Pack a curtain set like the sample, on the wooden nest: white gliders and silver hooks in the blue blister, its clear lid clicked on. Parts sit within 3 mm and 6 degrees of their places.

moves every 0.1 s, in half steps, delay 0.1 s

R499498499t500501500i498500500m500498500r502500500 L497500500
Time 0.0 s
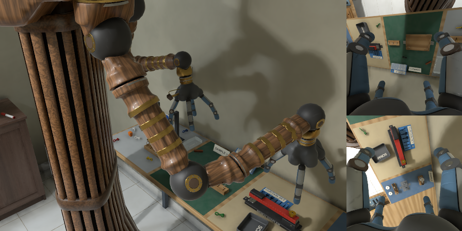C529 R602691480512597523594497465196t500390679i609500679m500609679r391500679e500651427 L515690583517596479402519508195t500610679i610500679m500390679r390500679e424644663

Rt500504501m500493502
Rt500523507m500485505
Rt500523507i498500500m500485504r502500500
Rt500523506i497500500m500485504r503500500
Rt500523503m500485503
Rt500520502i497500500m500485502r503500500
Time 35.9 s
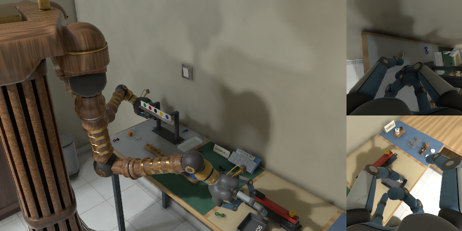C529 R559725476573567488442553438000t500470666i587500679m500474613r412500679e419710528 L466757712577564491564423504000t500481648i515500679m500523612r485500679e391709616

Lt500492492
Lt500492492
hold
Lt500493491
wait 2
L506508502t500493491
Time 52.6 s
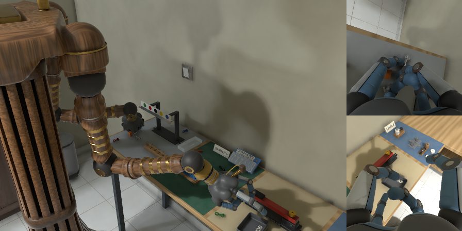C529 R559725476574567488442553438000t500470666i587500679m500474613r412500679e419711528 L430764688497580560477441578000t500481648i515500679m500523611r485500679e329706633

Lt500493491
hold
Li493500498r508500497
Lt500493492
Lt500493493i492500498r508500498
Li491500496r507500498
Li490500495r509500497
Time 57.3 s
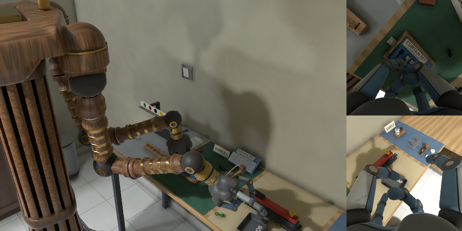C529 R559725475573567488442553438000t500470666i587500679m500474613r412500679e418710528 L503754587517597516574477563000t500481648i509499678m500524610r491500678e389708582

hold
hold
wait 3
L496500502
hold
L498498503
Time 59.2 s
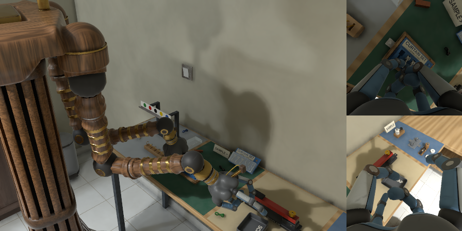C529 R559725475573567488442553438000t500470666i587500679m500474613r412500679e418710528 L502757587530593522572463559000t500481649i509499678m500524610r491500678e380712590

L497500501
hold
hold
Lt500493491i506500501r494500501
hold
Li506500501r494500501
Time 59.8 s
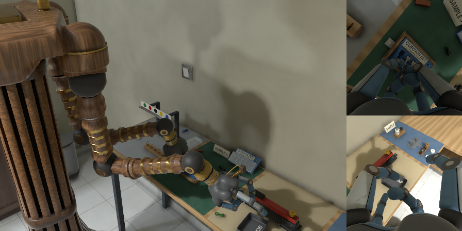C529 R559725475573567488442553438000t500470666i587500679m500474613r412500679e418710528 L502758587530593522572463559000t500480647i511499678m500524610r489500678e380712590

Lt500493492i505500501r495500501
Li501500500m500502503r498500500
Lt500493493r500500499
Lt500493493r501500500
hold
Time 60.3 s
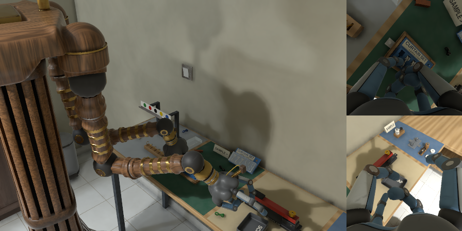C529 R559725475573567488442553438000t500470666i587500679m500474613r412500679e418710528 L502758587530593522572463559000t500481649i516499679m500524610r485500678e380712590

Lt500493491i499501500
Lt500494492
Lt500494492
Lt500493491
Rt500505502i491500501r509500501
Rt500504504
Rt500505502i497500502r503500502 Lt500493492
Rt500509499i497500502r503500502 Lt500493493
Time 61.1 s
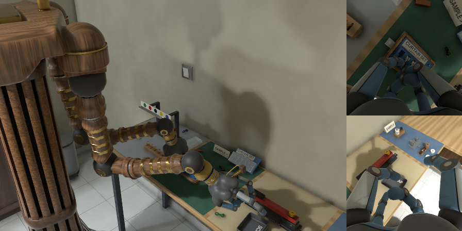C529 R559725475573567488442553438000t500474669i580500680m500474613r419500680e418710528 L502758587530593522572463559000t500481649i515500679m500524610r485500679e380712590

Rt500510497i497500502r503500502 Lt500493493
Rt500507500i497500502r503500502 Lt500493492
Rt500506499i497500502r503500502 Lt500493491
Rt500506499i497500502r503500502 Lt500494492
Rt500506499 Lt500494491
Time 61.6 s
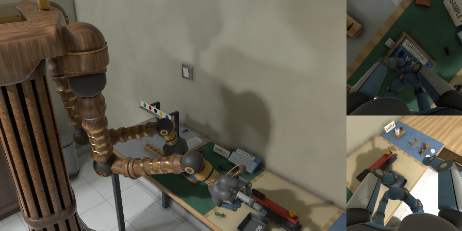C529 R559725475573567488442553438000t500487667i578500683m500474613r422500683e418710528 L502758587530593522572463559000t500480648i515500679m500523610r485500679e380712590

Rt500506499i496500502r504500502
Rt500506499 Lt500493491
Rt500506499i496500502r504500502 Lt500493492
Rt500506499i495500501r505500501
Rt500506499i494500501r506500501 Lt500493493
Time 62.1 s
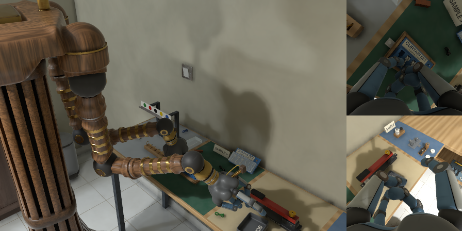C529 R559725475573567488442553438000t500496666i573500686m500474613r427500686e418710528 L502758587530593522572463559000t500481648i515500679m500524610r485500679e380712590

Rt500506499i493500501r507500501 Lt500493493
R496498502t500506498i493500500r507500500 Lt500493492
R495496504t500506498i493500500r507500500 Lt500493491
R496496502t500507497i492500500r507500500 Lt500494492
Rt500507496r506500500 Lt500494491
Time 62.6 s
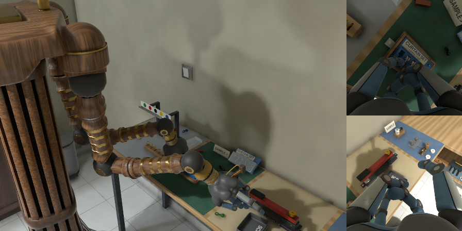C529 R559725476573567488442553438000t500506663i563500686m500474613r437500686e418710528 L502758587530593522572463559000t500480648i515500679m500523610r485500679e380712590

Rt500508495i494500500r506500500
Rt500508494i494500500r506500500 Lt500493491
R493496507496496502500t500508494i494500500r506500500 L497494501t500493492
R484494521490490505500t500509493i494500500r506500500 L497486501
R470492543478478508500t500509492i494500500r506500500 L492476505t500493493
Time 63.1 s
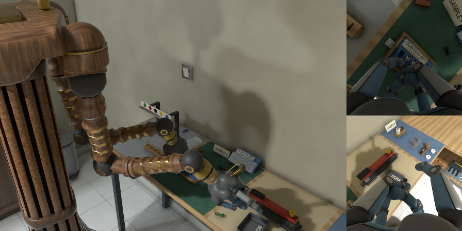C529 R558725478573568488443549434000t500512660i554500686m500475614r446500686e417710529 L502756587530593522572463559000t500481648i515500679m500524610r485500679e380712590

R454488568464464512500t500510489i494500499r506500500e466484549 L484468511501500498500t500493493
R441484585456454517500t500511487i493500499r506500500e459476564 L465466525504498498500
R435482594452448519500t500508492i494500500r506500500e456470569 L440468545506496499500t500493491
R436482597452444519500t500507493i495500500r506500500e456460579 L423472557507496500500t500494492
R436484597452444519500t500507493i494500500m500497500r507500500e452456574 L412476563507496500500
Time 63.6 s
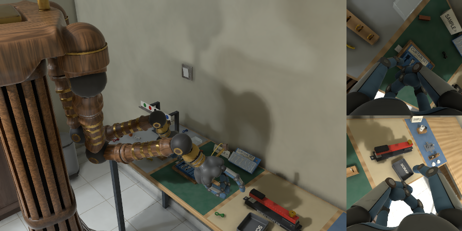C529 R542721501567574490476509403000t500517654i545500686m500477613r454500686e405702548 L490748596531591526570460559000t500480648i515500679m500523610r485500679e371714600

R436486597454444520500i493500499r507500499e450448575 L409478565507496500500t500493491
R436486597457442520500i493500499r508500499e447446568 L409478565509496501500
R436492597458440518500t500507492i493500499r508500498e442440568 L409478565509494501500
R437504595458438518500i493500499r508500498e439428573 L410478566509494501500t500493492m500502503e433482593
R437512595460438517500i493500498m500498500r507500498e441414574 L412478567509496501500t500493493
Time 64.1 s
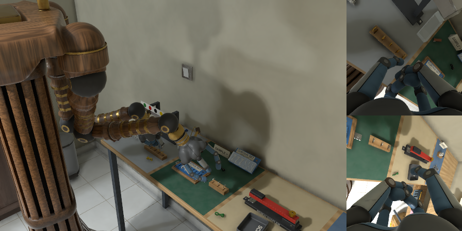C529 R525720528558581493534468412000t500518654i535500685m500477612r465500684e388685567 L465741615531589534567454558000t500481648i515500679m500524609r485500679e352712627

R437520595462438518500i493500498r507500498e438420555 L415478569509496501500t500493493
R438524593463436517500i493500498r506500499e441424543 L419476574507494500500
R439524592463436517500t500506493i494500499r506500499e445414548 L429472581507494500500t500494491
R439524592464436515500i494500499r506500499e453404551 L438470586509494501500t500494492
R439524592467434514500t500506493i494500498r507500498e456412539 L440468590510494499500t500494492
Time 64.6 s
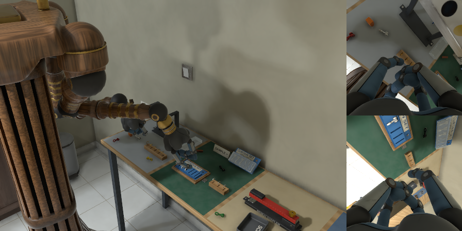C529 R507726555548587495581453465000t500518652i526500683m500477612r474500683e372661581 L444734637530585542564449558000t500480648i515500679m500523610r485500679e332701648

R439526592469432516500t500507493i493500498r507500498e460428522 L442468591510496499500t500493491
R437524590470432517500t500507492i493500498r507500498e466436516 L443468589510496499500
R437524590471432515500t500507492i494500498m500498500r507500498e472434518 L443466589510496499500t500493492
R439524592472432513500t500507492i495500498r505500498e477432521 L443466589510494499500
R439524592475430513500t500506494e477456507 L443468589508494498500t500493493
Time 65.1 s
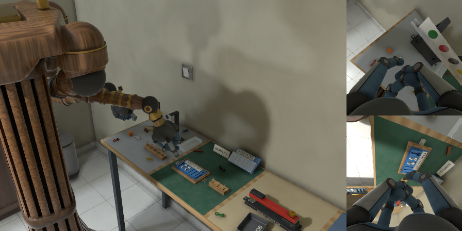C529 R489734581538592497587465536000t500519651i517500680m500478612r484500680e362643586 L428725664529581551561443556000t500481649i515500679m500524609r485500679e311686659

R439524592477430514500t500505494m500497499e483464504 L444468590508496498500t500493493
R439524592480430513500e486474500 L444468590510496499500t500493492e424438504
R439524592481428511500e485492493 L444470590510496499500
R438524589481428511500t500506493e493482503 L443468589508496498500t500494492e431454475
R437522590482428513500e498482506 L447470590508496498500t500494492e441488433
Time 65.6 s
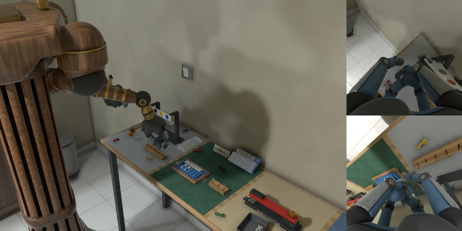C529 R472741608528596500544488589000t500519651i515500679m500477612r485500679e358636586 L413716691528577558558438553000t500480649i515500679m500523610r485500679e290671658

R438520593485428512500e499502497 L462484592509496497500t500494491e467528410
R439518592488428511500e499514494 L482504595511494498500t500493491e497540434
R439514592491426511500t500507492e502514497 L497520600511494498500e515526481
R438510593491426511500e506512499 L510532604511496498500t500493492e521514511
R438510593492426509500t500505493e512512503 L514536601511496498500t500493493e526514522
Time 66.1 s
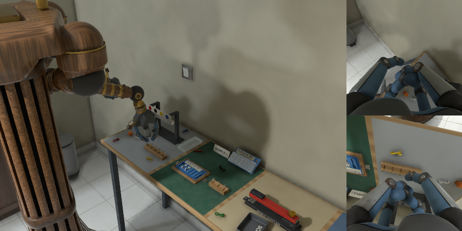C529 R454746635517599502475502597000t500519650i515500679m500478612r485500679e358639585 L409719719527571565554433551000t500481649i515500679m500524609r485500679e290677648

R438510593494426510500t500505494m500497499e516510508 L513534594509496497500t500493493e529514521
R437508590496426509500t500505494e522510510 L511526576508498498500e526512519
R437508590499426509500t500506493e526512512 L509516549506498499500t500494492
R445514581500434507500t500506493e531512515 L505508522
R455522566501446506500e534516514 L504500505503500499500t500494492
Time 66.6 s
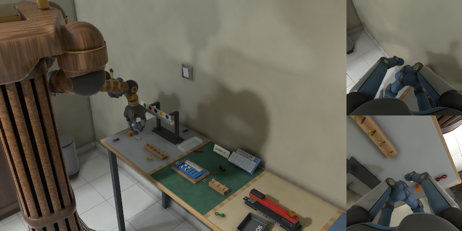C529 R437749661506600504418503557000t500519649i515500679m500477612r485500679e365642588 L411725738526568569552430549000t500480648i515500679m500523610r485500679e295680652

R471524545502464504500e530516512 L501498498503500499500t500494491
R485522519502484504500 Lt500493491
R498514503t500507492
R501506498 L500498496t500493492
R499500497 Lt500493493
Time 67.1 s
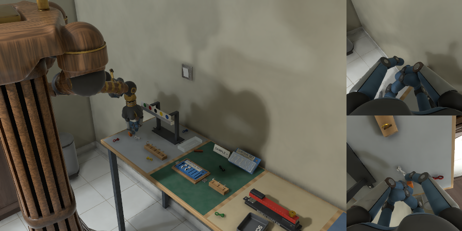C529 R433754668503600506409500542000t500519650i515500679m500477612r485500679e369645590 L411725738526567569552430548000t500481648i515500679m500524609r485500679e296680652

Rt500505494 Lt500493493
Rt500505494
Lt500494492
hold
Rt500506493 Lt500494492
Lt500494491
Lt500493491
hold
R500498496t500507492 L500498493t500493493
R502498494
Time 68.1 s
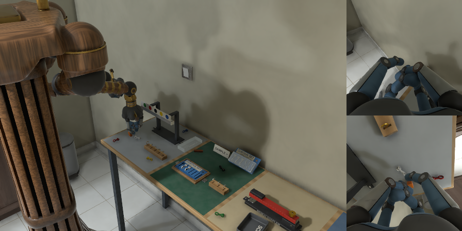C529 R433754668503600506409500542000t500519649i515500679m500477611r485500679e369645589 L411725738526567569552430548000t500480648i515500679m500524609r485500679e296680652

Rt500505494 L500496496t500493493
Lt500493492
Rt500505494 Lt500494491
R499500497t500507491m500497501 Lt500494492
R499510497 Lt500494492
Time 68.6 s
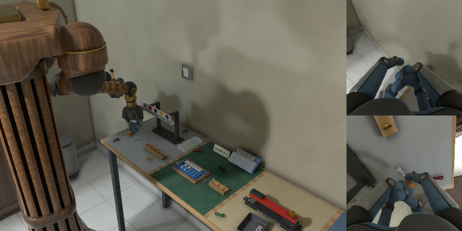C529 R434755668503600506409500542000t500519649i515500679m500477611r485500679e369645589 L411725738526567569552430548000t500480647i515500679m500523610r485500679e296680652

R499522497 Lt500493491
R501530498
R501534498t500507492 Lt500493492m500502503
R500528500t500507492m500498502
R501518498 Lt500493493
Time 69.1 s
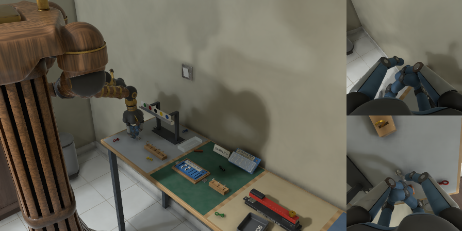C529 R434763668503600506409500542000t500519649i515500679m500477612r485500679e372650589 L412725738526567569552430548000t500480648i515500679m500524609r485500679e296680652

R499508497t500507491 Lt500493493
hold
Lt500494492
Rt500507491
Ri492500498r508500498
Lt500494491
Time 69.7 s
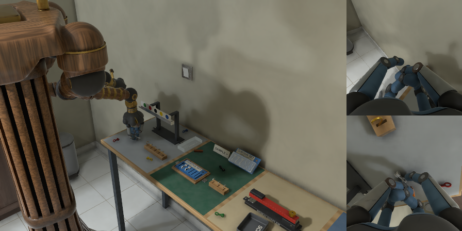C529 R434764668503600506409500542000t500519648i514500679m500477611r486500679e373650589 L411725738526567569552430548000t500480648i515500679m500523609r485500679e296680652

Rt500507492i492500497r508500497
Ri493500497r506500497
Rt500507492i489500494r510500494 Lt500493493
Rr513500492
Rt500507491i488500493 Lt500493494
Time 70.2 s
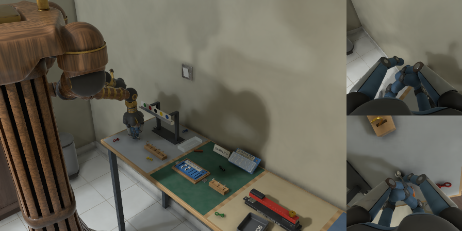C529 R434764668503600506409500542000t500519648i509500677m500477611r491500677e373650589 L411725738526567569552430548000t500481649i515500679m500524609r485500679e296680652

Ri488500492r513501492 Lt500493492
Ri487500492r512501492 Lt500494491
Lt500494492
Lt500494492
Lt500494491
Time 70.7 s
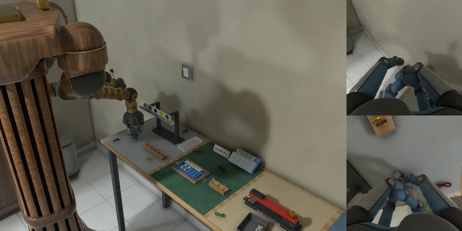C529 R434764668503600506409500542000t500519649i508500677m500476611r493500676e373650589 L411725738526567569552430548000t500480647i515500679m500524609r485500679e296680652

hold
Lt500493492
R499492497e502492504
R500486496500502500500e500488504 Lt500493493
R506478487499516502500e495484504 Lt500493493
R511470476500534504500e491478506
R518466464498556506500e490472508 Lt500494491
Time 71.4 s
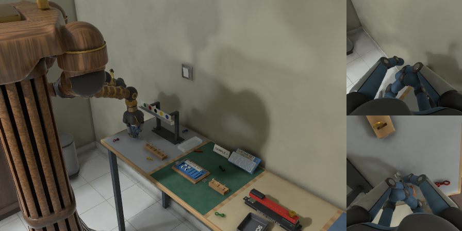C529 R435761666502600505414499550000t500519648i508500677m500477611r493500676e371646590 L411725738526567569552430548000t500480648i515500679m500523610r485500679e296680652

R522468455496570507500e494466513 Lt500494492
R516480468497550505500 Lt500494492
R506492487 Lt500494491
hold
R498498499498500499500 Lt500493492
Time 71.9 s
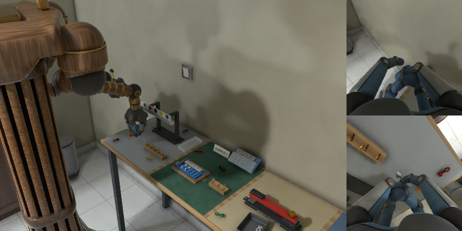C529 R438755659500600504440497580000t500519649i508500677m500476611r493500676e369642591 L412725738526567569552430548000t500480647i515500679m500524609r485500679e296680652

hold
Lt500493493
R502496494500504500500 Lt500493493
R511486476498534503500
R521474456496566507500 Lt500494491
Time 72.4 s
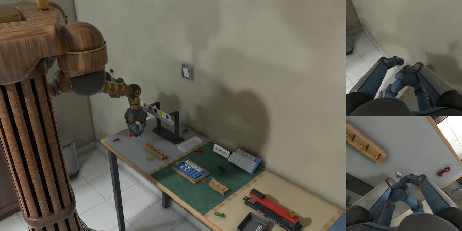C529 R439755658500600503444498583000t500519648i508500677m500477611r493500676e369640591 L411725738526567569552430548000t500480648i515500679m500523610r485500679e296680652

R527468446493582507500 Lt500494492
R528468445491586506500e501486506 Lt500494492
R528468445491586503500e502500501 Lt500494491
R527468443491586503500e503506499 Lm500502503
R526468445490586505500e506504502 Lt500494492
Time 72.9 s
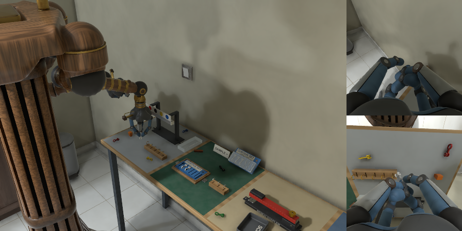C529 R446746644495600498521503598000t500519648i508500677m500476611r493500676e368637592 L412725738526567569552430548000t500480647i515500679m500524609r485500679e296680652

R528470445488584504500e511502505
R528470445487584501500e512498508 Lt500493494
R527468446486584500500e512498508
R527468446484584499500e515498510 Lt500493493
R529470447484584499500e521498511 Lt500494491
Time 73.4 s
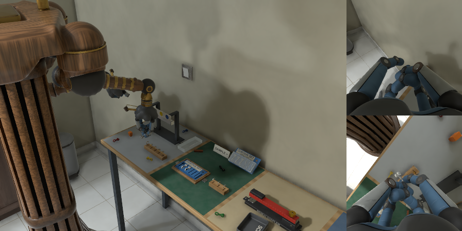C529 R454738629490599493586513550000t500519648i508500677m500477611r493500676e371636594 L412725738526567569552430548000t500480648i515500679m500523609r485500679e296680652

R535474453484584499500e530494517 Lt500494492
R542480456482584498500e539484525 Lt500494492
R545486460482584495500e543492523 Lt500494491
R547486464482584495500e546498520 Lt500494491
R549486465480584494500 Lt500494492
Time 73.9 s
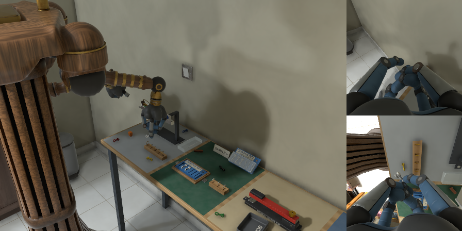C529 R464732617484598488594511469000t500519648i508500677m500476611r493500676e381634599 L412725738526567569552430548000t500480647i515500679m500524609r485500679e296680652

R549488465480584494500
R549488465479582491500 Lt500493494
R548488462478582490500e556488520
R547488464478582490500e559486519 Lt500493493
R549488465476582489500e557490515 Lt500494491
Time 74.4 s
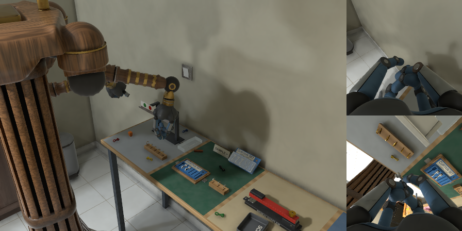C529 R478729607479596483542493410000t500519648i508500677m500477611r493500676e396631605 L411725738526567569552430548000t500480648i515500679m500523609r485500679e296680652

R549488465474582488500e556496512 Lt500494492
R549488465475580487500e556498510 Lt500494492
R549486465475580487500e557500508 Lt500494491m500502503
R549488465474580485500e558500506 Lt500494491
R543498466475572487500 Lt500494492
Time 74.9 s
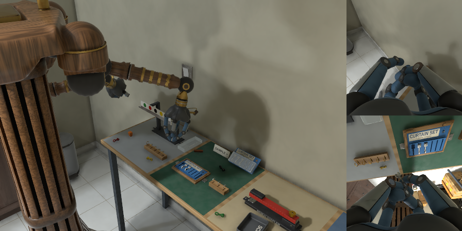C529 R492725598474594478465470412000t500519648i508500677m500476610r493500676e412630607 L411725738526567569552430548000t500480647i515500679m500524609r485500679e295680652

R537508472477562488500
R525534480484542492500 Lt500493494
R512560489493520496500
R503576492499508497500e519538489 Lt500493493
R500580496e518538487 Lt500494492
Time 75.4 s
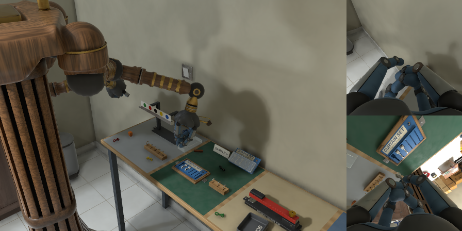C529 R499735593471593475430462439000t500519648i508500677m500477611r493500676e422638605 L412725738526567569552430548000t500480648i515500679m500523609r485500679e295680652

R498578499e517542485
R498568499e514536485 Lt500494492
R499548497501500498500e511524490 Lt500494491
R499528497 Lm500502503
R498512496 Lt500494492
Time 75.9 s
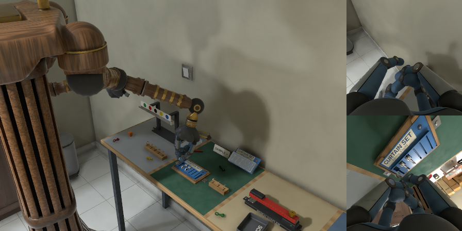C529 R500753592471592475430462440000t500519648i508500677m500476610r493500676e425646602 L412725738526567569552430548000t500480647i515500679m500524609r485500679e295680652

Lt500494493
Lt500494494
hold
Lt500493493
Lt500493491
Lt500494492
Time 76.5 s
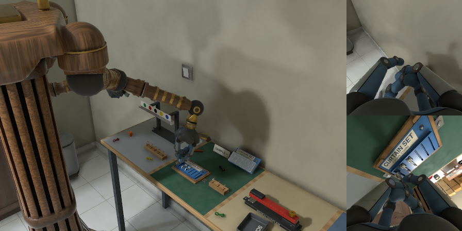C529 R499754592472593476430463440000t500519648i508500677m500477611r493500676e425646602 L411725738526567569552430548000t500480647i515500679m500524609r485500679e295680652

hold
R500500500 Lt500494491
R502506501493498503500
R503512499485498505500 Lt500494492
R501514498489498502500 Lt500494493
R500512500 Lt500494494
R498506499500500500500
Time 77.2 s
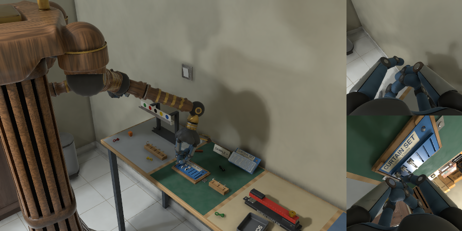C529 R500757593470590469431457441000t500519647i508500677m500477611r493500676e428649600 L412725738526567569552430548000t500481648i515500679m500524608r485500679e295680652

hold
Lt500493491
R499498497500500500500 Lt500494491
Rt500507491i506500501r494500501
Lt500494491
Rt500507492i506500501r494500501 Lt500494492
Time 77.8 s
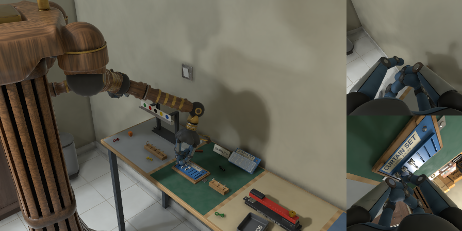C529 R500758593470590468432456442000t500519648i509500677m500476610r491500677e428650600 L411725738526567569552430548000t500480646i515500679m500524609r485500679e295680652

Ri507500502r493500502 Lt500494493
Rt500507493i504500502r497500502
Rt500507492i501500501 Lt500494494
Rt500507491
Rt500506492m500497502 Lt500493494
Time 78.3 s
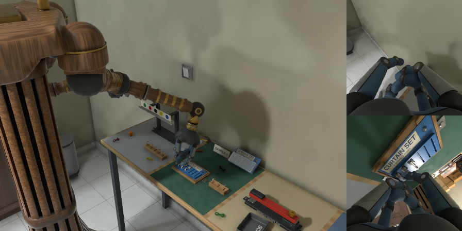C529 R500757593470590468431456442000t500519648i516500679m500477611r484500679e428650600 L411725738526567569552430548000t500481648i515500679m500524608r485500679e295680652

Rt500506492 Lt500493493
Rt500507491 Lt500494491
Rt500507491 Lt500494492
Lt500494492
Rt500507492 Lt500494491m500502503
Rt500507493 Lt500494491
R499492497t500507493 Lt500494492
R499484497t500507492m500498503 Lt500494493
R502476494503494499500t500507491 Lt500494494
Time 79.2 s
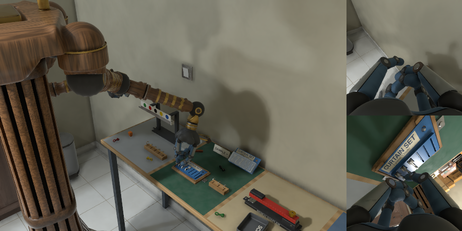C529 R500756593470590468431456442000t500519649i515500679m500477611r484500679e427649601 L412725738526567569552430548000t500480647i515500679m500524608r485500679e295680652

R504468491507486500500 Lt500494494
R508470484515468498500e471484508
R513478475521450497500t500507491 Lt500494491
R519484467522438495500 Lt500494492
R521488464523430493500 Lt500494492
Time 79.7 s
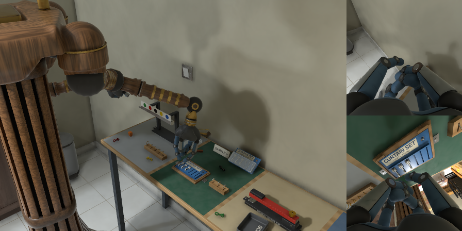C529 R503750588483595474457469415000t500519648i515500679m500476610r485500679e418647602 L411725738526567569552430548000t500480647i515500679m500524609r485500679e295680652

R519490462523426491500t500507492 Lt500494491
R521490464519426489500e449524484 Lt500494492
R521490464513426487500t500507493e452530479
R521492464510424485500t500507492 Lt500494493
R521494464508424484500t500507491 Lt500494494
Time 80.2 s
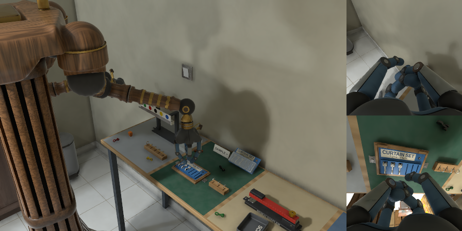C529 R510747579508599487524485404000t500519649i515500679m500477611r485500679e403656596 L411725738526567569552430548000t500480647i515500679m500524608r485500679e296680652

R520492461504426483500
R520492461500426481500 Lt500494494
R521494464498426477500t500507491 Lm500501504
R521496464495426475500 Lt500494491
R522494462490428475500 Lt500494492m500502503
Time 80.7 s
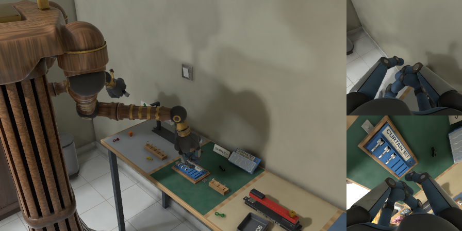C529 R517745570532595500578474443000t500519648i515500679m500476610r485500679e391677577 L411725738526567569552430548000t500480648i515500679m500523609r485500679e296680652

R522496462487430472500t500507492 Lt500494492
R521496464486432470500t500507493 Lt500494491
R523498465483434468500t500507493e472548418 Lt500494492
R523502465480436468500t500507492e475514465
R519506467477440466500t500507491e476500485 Lt500494493
